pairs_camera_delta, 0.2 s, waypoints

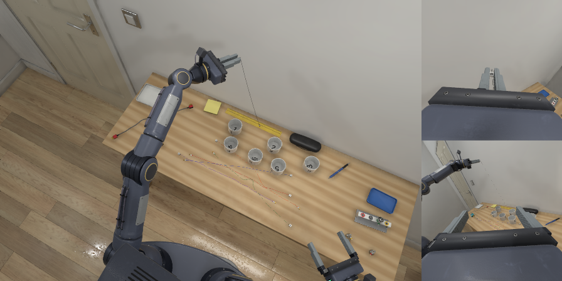R 373 323 1047, -35 -81 47, 92 -20 34, 110. L 88 -288 1150, 85 -40 34, 51 77 -38, 9. Camera 1502, -4 -42 -91

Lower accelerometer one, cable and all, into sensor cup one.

R: position x=+0 y=+0 z=+0 rotation rx=+0.0 ry=+0.1 rz=+0.0 | L: grip=-3
